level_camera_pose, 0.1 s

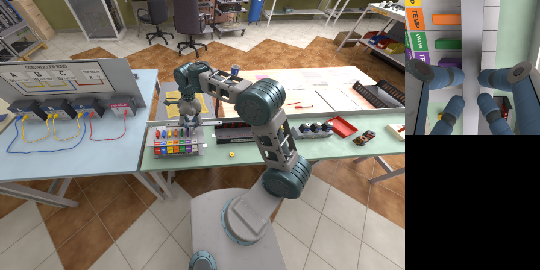R -59 550 483, 0 100 0, 66 0 75, 29, tips 0 -27 156, 22 0 157, 0 22 156, -28 0 156. Base. Camera 738, 0 81 59, 100 0 0
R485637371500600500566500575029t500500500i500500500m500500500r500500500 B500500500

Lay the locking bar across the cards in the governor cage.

R472637373500600500565499576015t500518492i472500485m500473485r528500486
